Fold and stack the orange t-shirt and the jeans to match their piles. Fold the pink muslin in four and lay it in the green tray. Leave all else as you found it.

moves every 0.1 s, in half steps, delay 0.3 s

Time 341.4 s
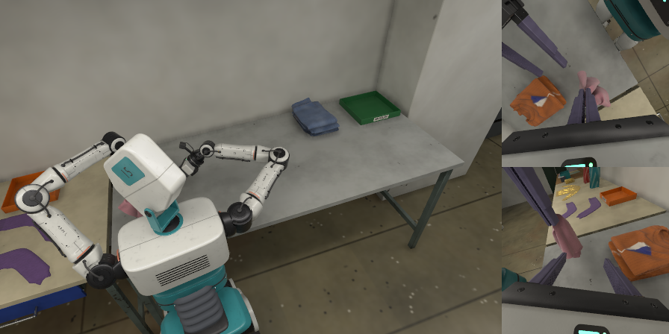C542 R387740493418553479493527596093e517715496 L368724473498600506488506401004e326662408

R497496472516484528500 L494496500499474498500e502496495
R495494472515484526500 L494496502499474498500e497502499
R497496478512488521500 L494496502499478498500
R497498484508492516500 L496498501499484498500
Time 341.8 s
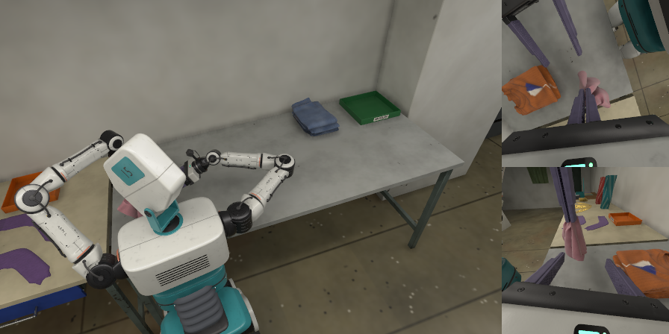C542 R387739487411538475478512597101e522722494 L366723473498600505509506401004e326661407

R499498492
hold
R500500500500500500500
hold
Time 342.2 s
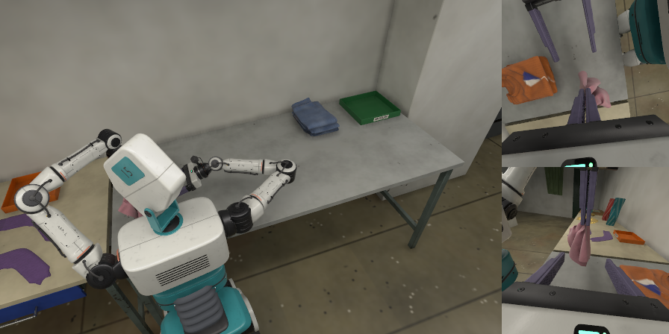C542 R386738483408526470469501595101e522727493 L365723474499600505523505403004e325662408

hold
hold
hold
R499500498 L500500500500498500500
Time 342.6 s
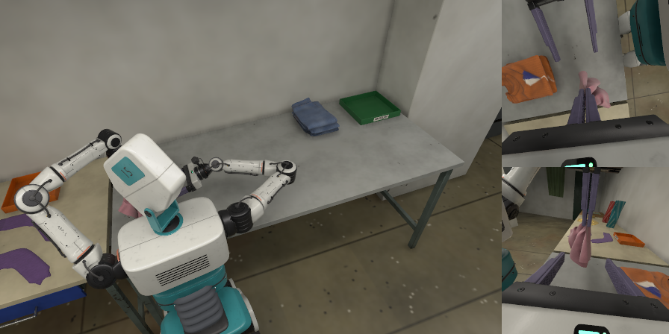C542 R386738482408526470469500595101e523727493 L365723474499600505523505403004e325662408

R500498494500502500500 L500500500500494500500
R501496489501504497500 L500500500500490500500
R500494487501508496500 L500500500502486499500
R497494486501510496500 L500500500502482499500
R491496486501510496500 L497500499500480500500
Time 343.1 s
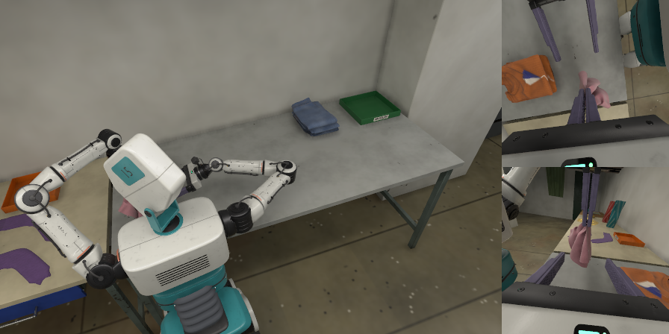C542 R386738482408527471470500595101e523726493 L365723474499600505526505404004e326661407

R487496487501510497497e495460504 L500500500500480500500
R483498489501510497500e487454506 L500500500499482498500
R482498489501510496500e480454509 L500500500499482498500
R478500491501510496500e474454511 L500500500502482499500
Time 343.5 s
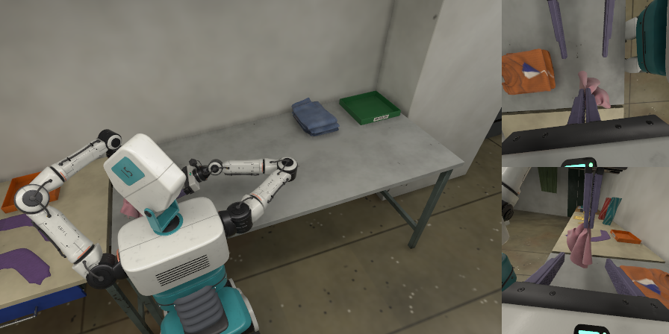C542 R385737479407530477476501597101e523722493 L365723474498600505537505407004e326661407

R476502491501508496500e470454512 L500500500502484499500
R469504490501504496500 L500498500500490500500
R459508491500502494500
R449514492500502494500 L500500500
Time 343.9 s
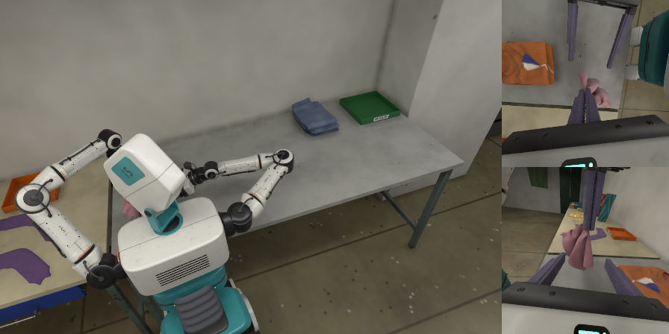C542 R381736476407532485484500599098e517709496 L365723474498600505551505414004e327660406

R443516494501502496500
R452514495
R465510497499500498500
R483506500
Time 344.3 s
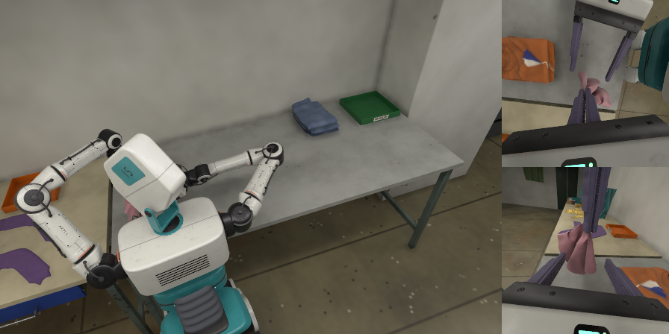C542 R371739474408537486486500599098e504708502 L365723474498600505554505416004e328659406

hold
hold
hold
hold
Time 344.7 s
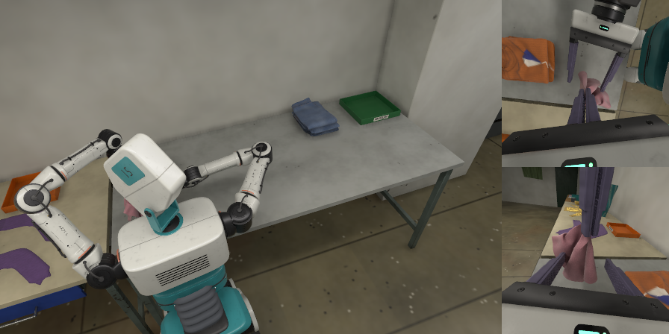C542 R364741474408538486486501599098e498710504 L365723474498600505554505416004e328659406

hold
hold
hold
R500500500500500500487
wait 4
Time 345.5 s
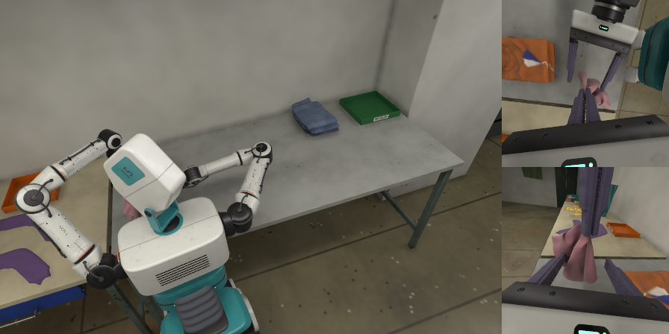C542 R365741474408538486486501599098e498710504 L365723474498600505554505416004e328659406

hold
R500500500500500500487
hold
hold
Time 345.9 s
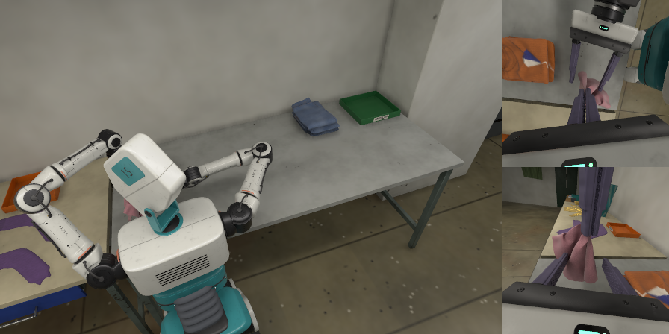C542 R365741474408538486486501599085e498710504 L365723474498600505554505416004e328659406

hold
R500500500500500500487
hold
hold
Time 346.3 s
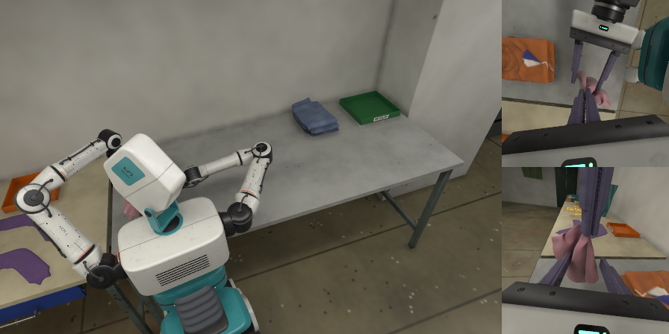C542 R365741474408538486486501599072e498710504 L365723474498600505554505416004e328659406

hold
R500500500500500500489
hold
hold
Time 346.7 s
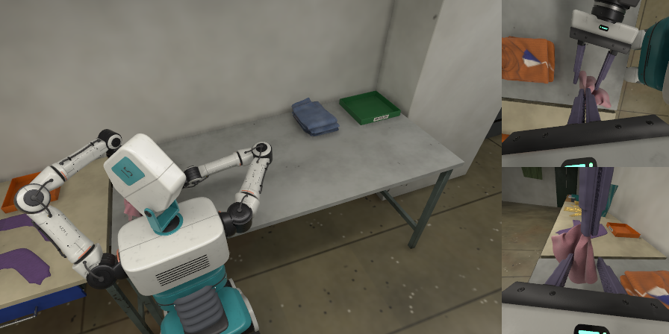C542 R365741474408538486486501599059e498710504 L365723474498600505554505416004e328659406

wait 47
R500500500500500500490
R500500500500500500490
R500500500500500500490
R500500500500500500497
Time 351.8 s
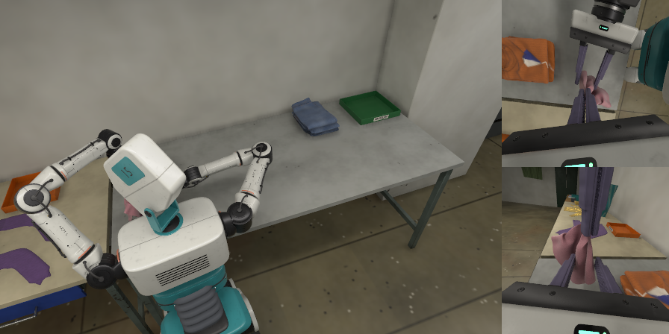C542 R365741474408538486486501599048e498710504 L365723474498600505554505416004e328659406

hold
hold
R500500500500500500490
hold
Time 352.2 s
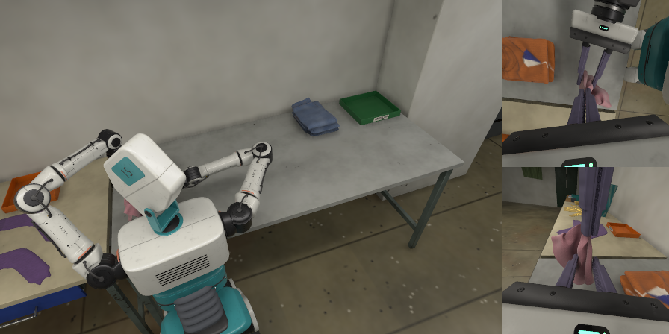C542 R365741474408538486486501599036e498710504 L365723474498600505554505416004e328659406

hold
hold
R500500500500500500490
hold
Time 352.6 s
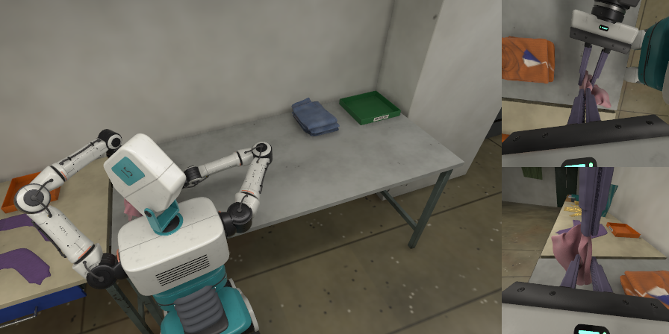C542 R365741474408538486486501599026e498710504 L365723474498600505554505416004e328659406

hold
hold
R500500500500500500492
R500500500500500500492
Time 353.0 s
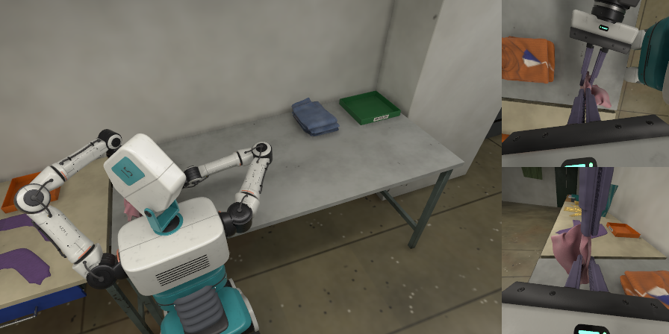C542 R365741474408538486486501599016e498710504 L365723474498600505554505416004e328659406

R500500500500500500495
hold
hold
hold
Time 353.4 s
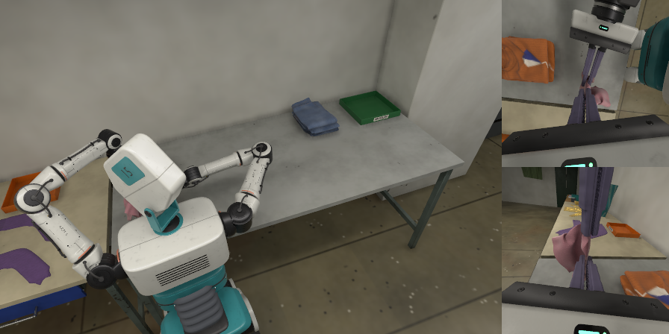C542 R365741474408538486486501599003e498710504 L365723474498600505554505416004e328659406

hold
hold
hold
hold
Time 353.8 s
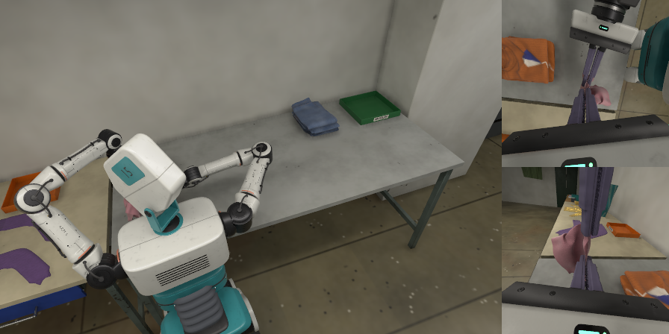C542 R365741474408538486486501599003e498710504 L365723474498600505554505416004e328659406

hold
hold
hold
hold
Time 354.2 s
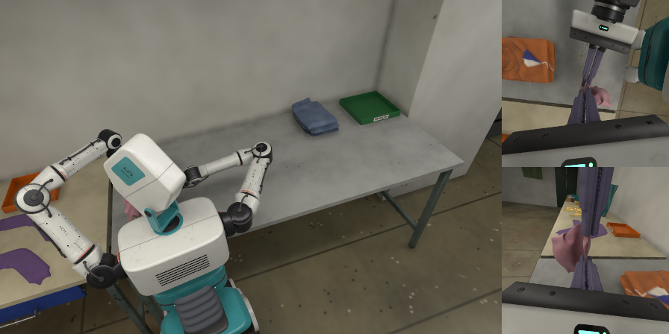C542 R365741474408538486486501599003e498710504 L365723474498600505554505416004e328659406

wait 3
L500500500500500500540
L500500500500500500540
L500500500500500500540
L500500500500500500540
L500500500500500500523
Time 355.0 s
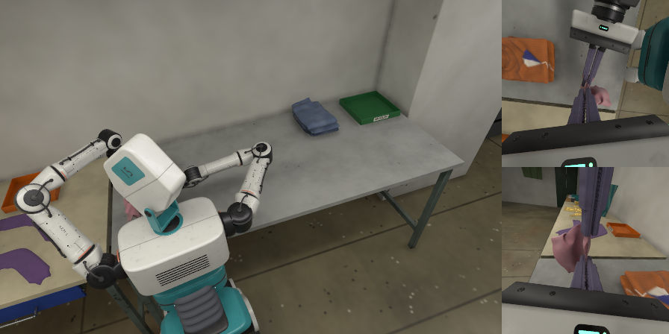C542 R365741474408538486486501599003e498710504 L365723474498600505554505416004e328659406

hold
hold
hold
L498496501
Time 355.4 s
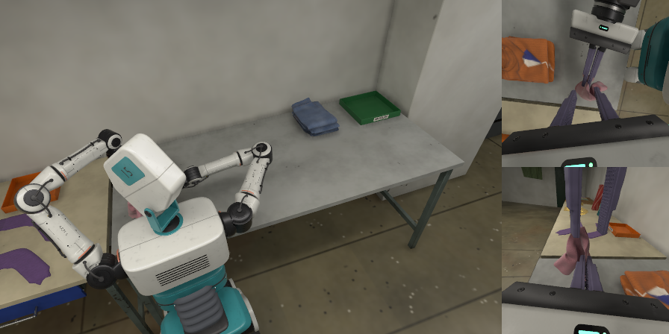C542 R365741474408538486486501599003e498710504 L365723474498600505554505416045e328659406

R500500500501500497500e502486499 L494478496500502500500
R503500501e499482496 L489458491500506500500
R503500503501500496500 L481444488500508500500
R506502504500500494500 L476444485500512500500
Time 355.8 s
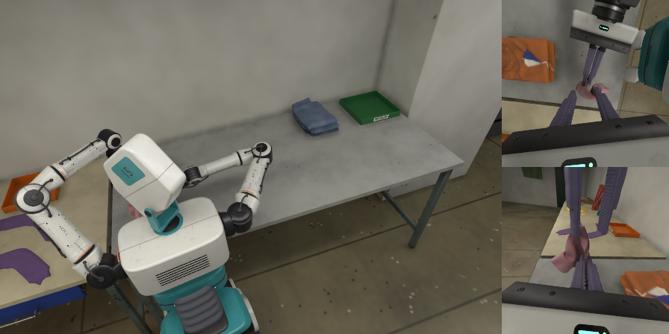C542 R365741474409538487486501599003e498709504 L365721473498600505553505415045e328659405

R506502504502500487500 L471458484501518502500
R508500506504498482500 L469474483501522504500
R509500508505496477500 L466484482504524505500
R511496509505498477500 L464488481504526505500e479506471
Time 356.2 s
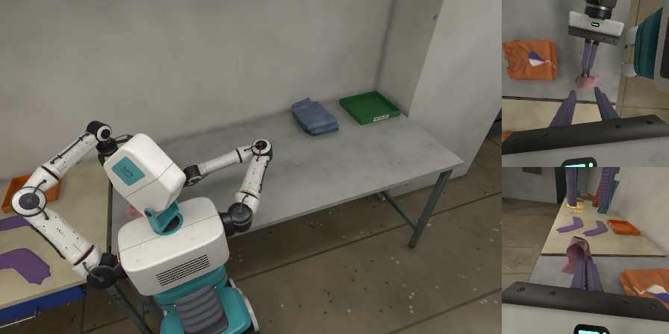C542 R366741475411543487486501599003e498703503 L360710470499600506545506411045e326659402

R513494508505498477500 L464488481504526505500
R513492508505496477500 L461488480504524505500
R514490510503496478500 L461490480504524505500
R514488510503498478500 L462492481502526506500
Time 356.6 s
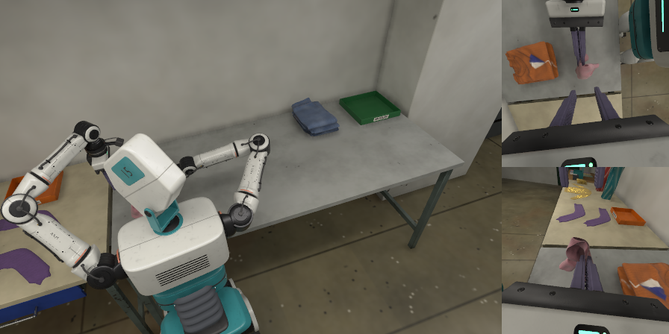C542 R368740476418556487484500599003e496696501 L353707467497600509529509405045e322660398

R514488510505498477500 L463494483502526506500
R515488512505498477500 L464496483504526505500
R517488511505496477500 L467498484503524503500
R517488511505496477500 L469496485503524503500
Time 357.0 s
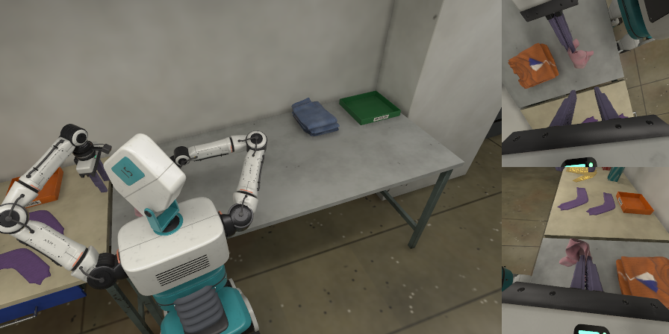C542 R371738479431571487481500598003e492691500 L344704462495599513507513401045e315665391

R517488511505498477500 L473498488503526508500
R517490511507498478500 L475500489503526508500
R517490513508498480500 L476502491503524508500e490510482
R515490514509498482500 L476502491503524508500
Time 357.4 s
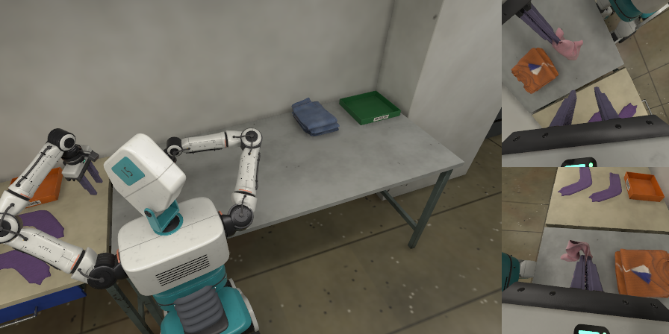C542 R375735481445582488479500598003e487686499 L337704459494598517487516402045e310669386

R517490513509498482500e478472484 L478502493503524509500
R517490513511498482500 L478504493503524509500
R518490515511498482500 L480504492503524508500
R518490515508498480500 L480504492504524507500
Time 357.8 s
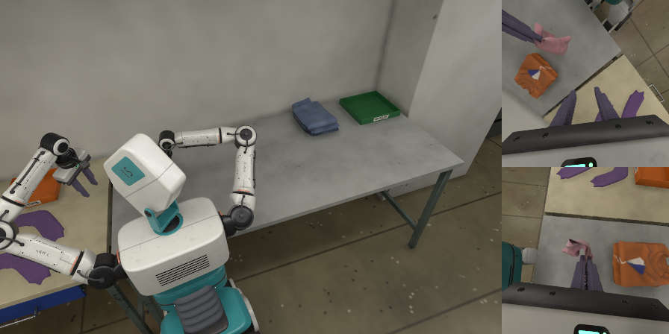C542 R379733484457590493477497597003e482681497 L332704457492598521468517407045e307672383

R518490515508498480500 L481506494505524509500
R518488515511496482500 L482508496503524509500
R520488514511498482500 L485508494503524508500
R520490516508498480500 L486510496503524508500
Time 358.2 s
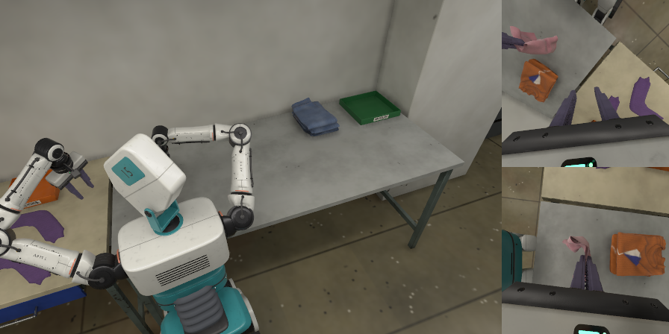C542 R383731487471596498474494596003e477677494 L327705455490596526450518415045e304676379

R520488516508498480500 L486510496503524509500
R518488515509498482500 L489510498503524508500
R515490512508498487500 L493510498502518506500
R511494507505498490500 L496508499501512504500
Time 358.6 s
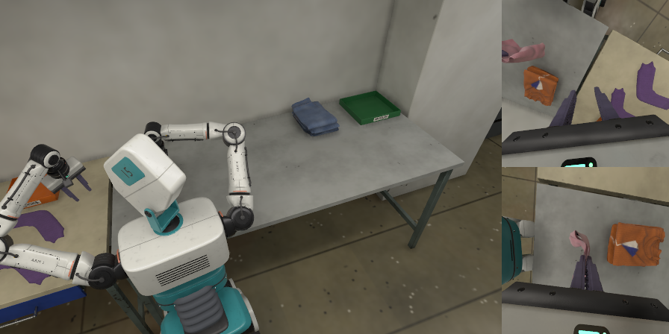C542 R387728491485599504471491595003e472673491 L324707454489595530434516426045e301681377

R506498504
R501500502502500499500 L500500500
hold
hold
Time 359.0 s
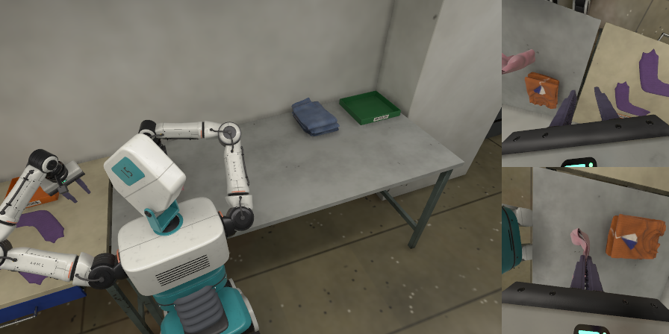C542 R389727492492599508470490595003e469672489 L323709454489594532427514433045e299683376

hold
hold
hold
hold
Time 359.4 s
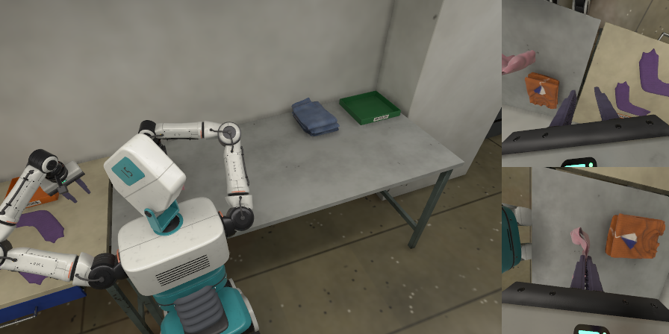C542 R389727492492599509470489595003e469672489 L323709454489594532427514433045e299683376

hold
hold
B500500497
B499500492
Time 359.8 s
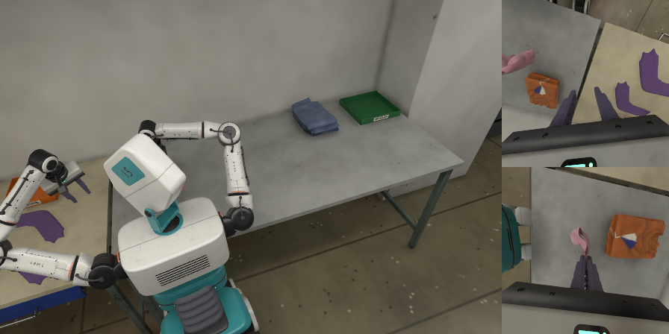C542 R389727492492599509470489595003e469672489 L323709454489594532427514433045e299683376

B499500485
B499500478
B498500472
R503500501 L501500502 B497500466
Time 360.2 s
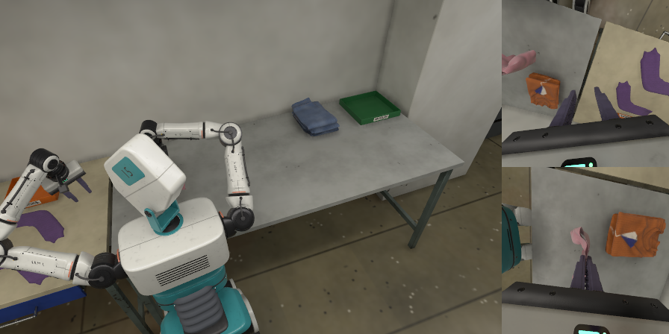C542 R392727493492599509472489595003e471672488 L324709456490594532425514435045e299683378

B497500461
B497500455
B497500449
B496500444
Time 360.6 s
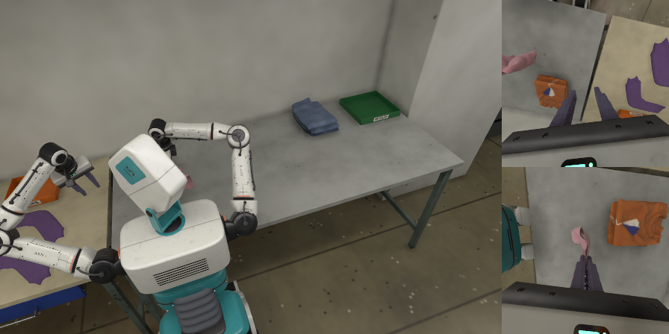C542 R403727495493599510482489598003e481672482 L332709465494594533419514443045e298683390

B496500440
B495501435
L501500502502502499500 B495501431
B495500428
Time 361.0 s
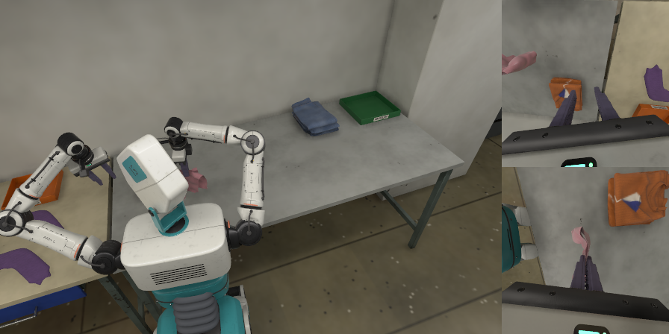C542 R418727496494599510496489599003e492672474 L343709477498594533412514455045e299683405

L502500499 B495500425
R502500499 B495500422
B495501419
B494501418
